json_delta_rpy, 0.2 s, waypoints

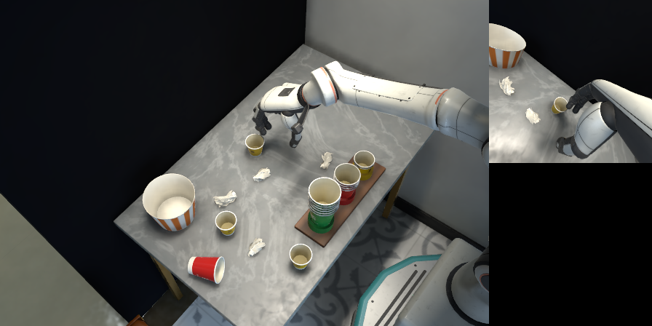R 703 15 113, -1 0 -100, 100 8 -1, 73, tips 21 19 177, 34 113 178, 9 113 178, -14 58 94, -30 56 85. Base. Camera 178 628 1152, 42 -38 -82, -74 -67 -7

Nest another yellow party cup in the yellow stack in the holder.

{"arm": {"position": {"x": 45.4, "y": 22.2, "z": -11.8}, "rotation": {"roll": 0.0, "pitch": -1.4, "yaw": 3.2}, "thumb": {"thumb_x": 0.1, "thumb_y": -0.5, "thumb_z": 0.0}, "index": {"index_x": 0.0, "index_y": 0.5, "index_z": 0.0}, "ring": {"ring_x": -0.1, "ring_y": 0.0, "ring_z": -1.0}, "little": {"little_x": -0.3, "little_y": 0.2, "little_z": -0.8}}, "base": {"forward": 0.4, "left": -0.3, "turn_left": 0.0}}
